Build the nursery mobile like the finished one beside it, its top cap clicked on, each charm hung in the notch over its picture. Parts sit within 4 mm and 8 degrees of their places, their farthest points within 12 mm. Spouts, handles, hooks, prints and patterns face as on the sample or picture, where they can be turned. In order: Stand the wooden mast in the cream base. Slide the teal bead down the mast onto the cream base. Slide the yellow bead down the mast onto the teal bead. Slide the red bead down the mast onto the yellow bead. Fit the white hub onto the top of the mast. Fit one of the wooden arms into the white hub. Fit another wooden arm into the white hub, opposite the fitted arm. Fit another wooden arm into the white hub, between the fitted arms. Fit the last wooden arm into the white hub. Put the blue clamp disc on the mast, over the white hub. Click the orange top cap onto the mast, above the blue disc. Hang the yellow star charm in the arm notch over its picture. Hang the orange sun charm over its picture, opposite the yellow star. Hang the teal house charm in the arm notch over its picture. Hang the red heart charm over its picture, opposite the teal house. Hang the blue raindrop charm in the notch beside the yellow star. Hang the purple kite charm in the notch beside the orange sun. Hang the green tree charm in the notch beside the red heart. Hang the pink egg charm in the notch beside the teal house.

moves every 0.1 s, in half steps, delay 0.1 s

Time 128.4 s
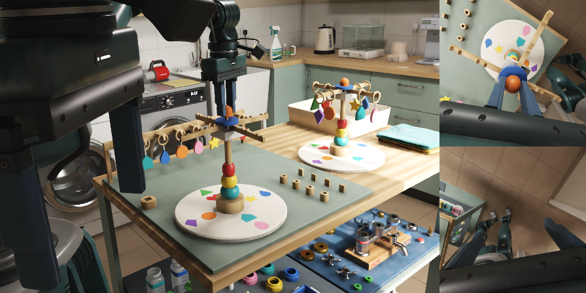C520 R478535311501600500477500403110e423504264 L501562477501600500438500422027e441495521

hold
L500504500
L500508500
L500512500
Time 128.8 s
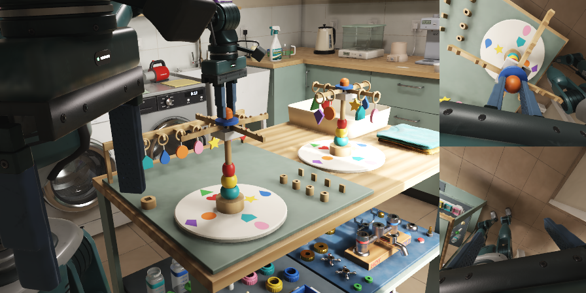C520 R478535311501600500477500403110e423504264 L501563477501600500438500422027e441495521

L500512500
L499514499
L500518500
L500520500
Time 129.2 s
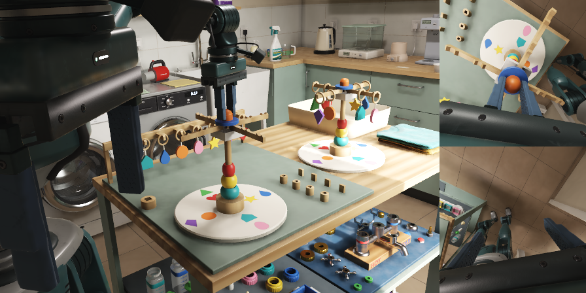C520 R477535311501600500477500403110e423504264 L501563477501600500438501422027e441495521

L499520501
L499516501
hold
hold
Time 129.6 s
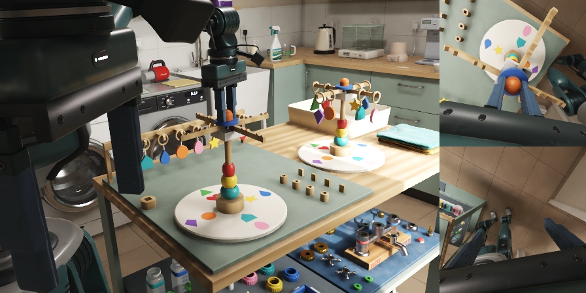C520 R477535311501600500477500403110e423504264 L501564477501600500438501422027e442495521

hold
L499510501
L499504501
L499502501
L499498501
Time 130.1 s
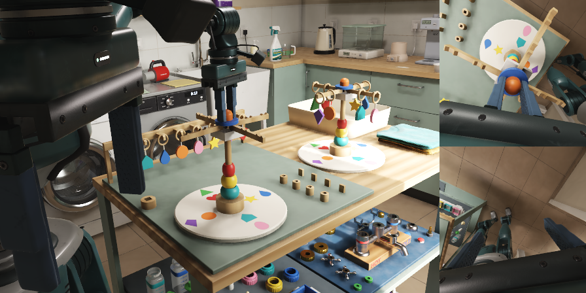C520 R478535311501600500477500403110e423505264 L501564477501600500438500422027e441495521

hold
L500498500
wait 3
L500500500
L500502500
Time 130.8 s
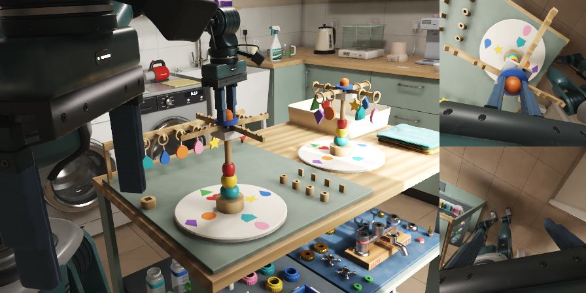C520 R478535311501600500477500403110e423504264 L501564477501600500438500422027e442495521

hold
hold
L500502500500500500511
hold
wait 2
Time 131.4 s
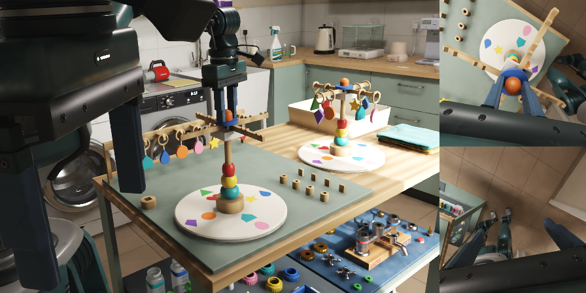C520 R478535311501600500477500403110e423504264 L501565477501600500438500422037e442495521

hold
hold
L500478500500500500511
L499456501
L499446507
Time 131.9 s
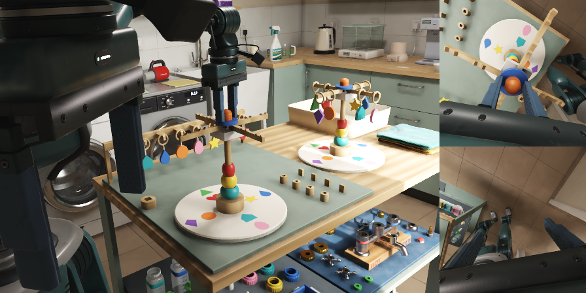C520 R478535311501600500477500403110e423504264 L501563477501600500438500422038e441495521

L497450517
L496466544500502500500
L493482572500504500500
L490498595500508500500
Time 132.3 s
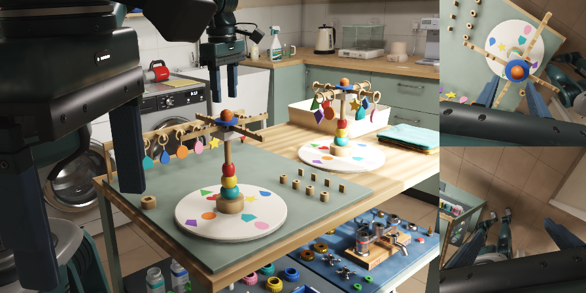C520 R478535311501600500477500403110e423504264 L501552484501600500437500423049e433492520

L486514610500510500500
L485524617501510501500
L486530619503510500500
L487534617501510499500
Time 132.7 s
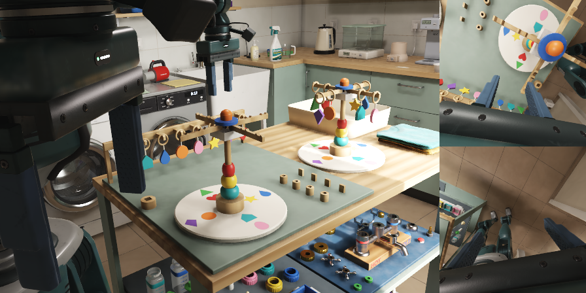C520 R478535311501600500477500403110e423504264 L498556508500600499432500427049e423492519

L486536616500510500500
L486538616503510500500
L486540616503512500500
L486544613501512501500
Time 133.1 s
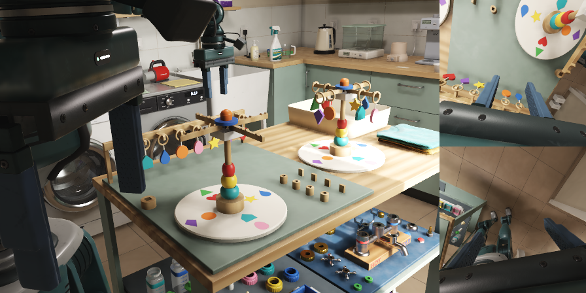C520 R478535311501600500477500403110e423504264 L495563530501600499427500432049e421494519

L487548612501510501500
L492552610503510500500
L493556606501510499500
L493566598501508499500
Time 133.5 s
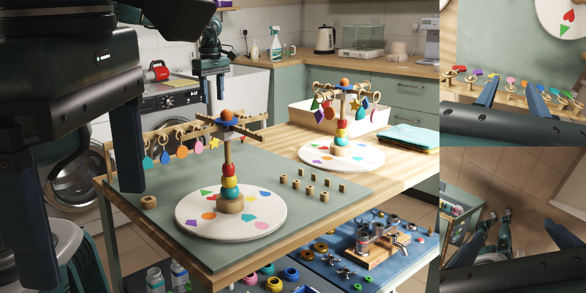C520 R478535311501600500477500403110e423504264 L492573555500600499422500438049e426501523

L496574586503506500500
L500570559
L503564531
L503554511
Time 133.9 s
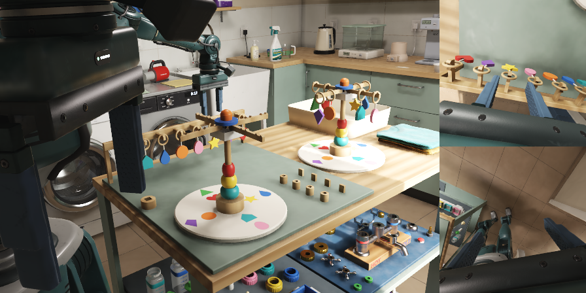C520 R478535311501600500477500403110e423504264 L490588573501600499419500441049e436510526

L500544503
L500538500
L501532499
L501520499
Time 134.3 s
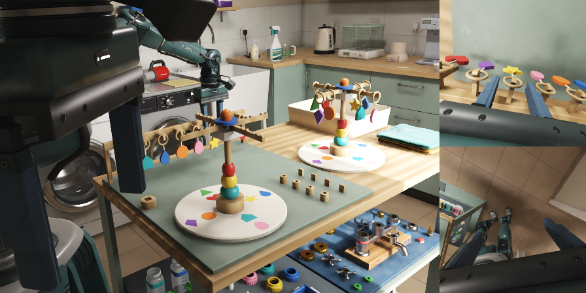C520 R478535311501600500477500403110e423504264 L490598575501600500419500441049e441514526

hold
hold
hold
hold
L501500501500500500484
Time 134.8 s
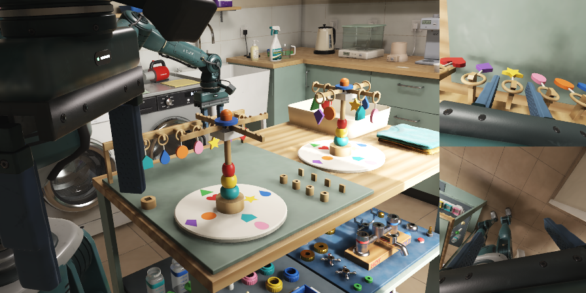C520 R478535311501600500477500403110e423504264 L491601574501600500419500441049e441515526

hold
hold
hold
hold
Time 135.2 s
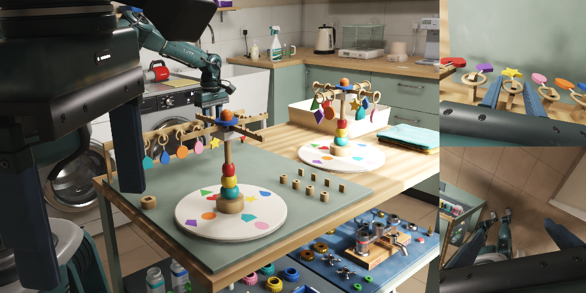C520 R478535311501600500477500403110e423504264 L491601575501600500419500441038e442515526

hold
L500494497500500500493
L503488494500500500504
L511490483
L524494467
L534494452500502500500e493500501
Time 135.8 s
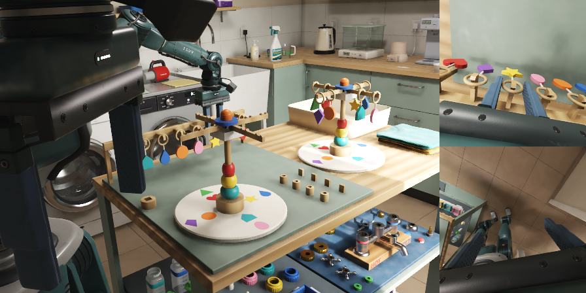C520 R478535311501600500477500403110e423504264 L492599573501600500419501441038e441514526

L542488441500506500500e494496500
L551478426499522499500e497494500
L557470412499538501500
L561464405499554501500
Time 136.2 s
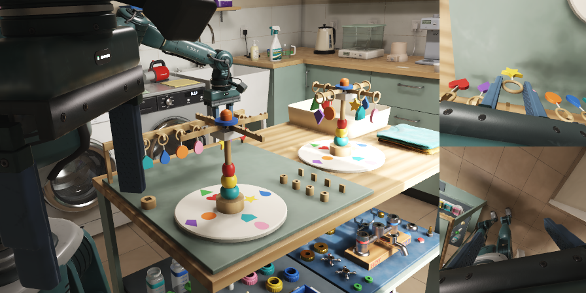C520 R478535311501600500477500403110e423504264 L501596560501600500415501448038e440513526

L562460407500566500500
L564458408499574499500
L562458407497578500500
L561458408499580501500
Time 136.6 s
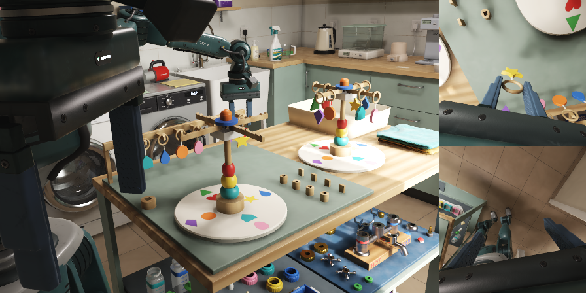C520 R478535311501600500477500403110e423504264 L516586537501600500400501500038e444515526

L561460408500580500500
L559460407500580500500
L554458407500578500500
L540462409500566500500
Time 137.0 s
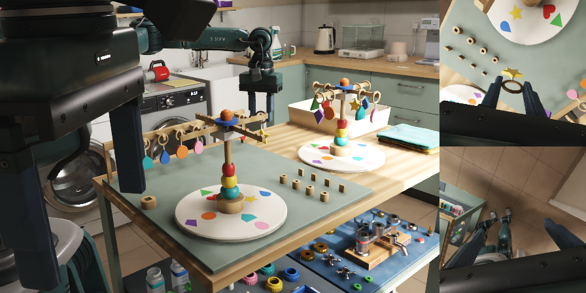C520 R478535311501600500477500403110e423504264 L529576517500600500419500558038e456522524

L524470417499550499500
L503480435499530499500
L486490458499512501500
L487496479
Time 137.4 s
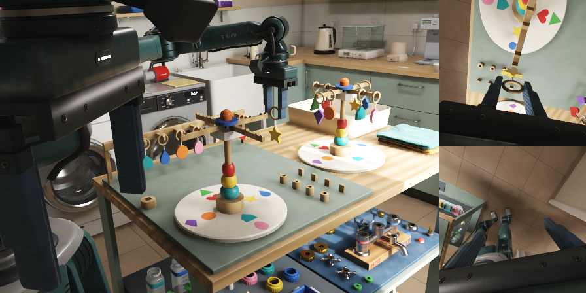C520 R478535311501600500477500403110e423504264 L533571502501600500441500580038e461525523

hold
L500500500500500500500
hold
L499500499
